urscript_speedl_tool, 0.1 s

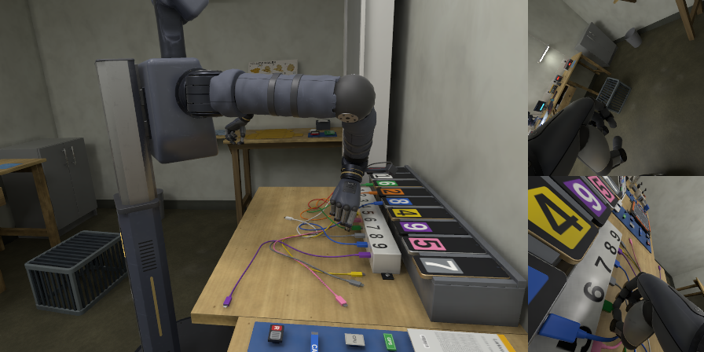R 209 410 849, -15 99 5, -32 0 -95, 0, tips 15 40 108, 19 51 109, 6 45 62, -10 43 56, -22 41 51. L -146 285 1530, -13 98 -15, 74 0 -67, 7, tips 18 -32 107, 18 -62 108, 7 -44 74, -10 -40 66, -21 -39 59. Base. Camera 432, -1 28 96, 100 5 0

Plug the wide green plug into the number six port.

speedl(in_tool([0.025, 0.002, -0.003, 0.00, 0.00, 0.00]), a=5) # right
rq_move(255) # right
set_thumb([0.000, 0.000, 0.000]) # right
set_index([0.009, -0.012, -0.023]) # right
set_middle([0.000, 0.000, 0.000]) # right
set_ring([0.000, 0.000, 0.000]) # right
set_little([0.000, 0.000, 0.000]) # right
speedl(in_tool([0.000, 0.000, 0.000, 0.00, 0.00, 0.00]), a=5) # left
rq_move(238) # left
set_thumb([0.000, 0.000, 0.000]) # left
set_index([0.000, 0.000, 0.000]) # left
set_middle([0.000, 0.000, 0.000]) # left
set_ring([0.000, 0.000, 0.000]) # left
set_little([0.000, 0.000, 0.000]) # left
set_base([0.000, 0.000, 0.00])
